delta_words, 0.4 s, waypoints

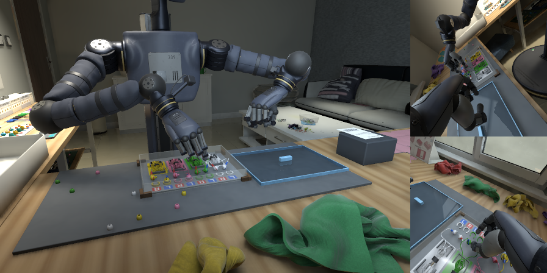R -16 251 631, 32 93 19, 49 1 -87, 10, tips 15 29 125, 16 64 125, 6 44 74, -10 40 66, -21 39 60. L 171 219 754, 0 100 0, 95 0 31, 11, tips 17 -28 107, 17 -65 108, 7 -44 74, -10 -40 66, -21 -39 59. Base. Camera 324, -1 30 95, 100 2 0

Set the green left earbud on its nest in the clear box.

R right 9 down 26 away 6 open 1t500501500i500500500m500500500l500500500 L right 0 close 1t500500500i500500500m500500500r500500500l500500499 B500500500
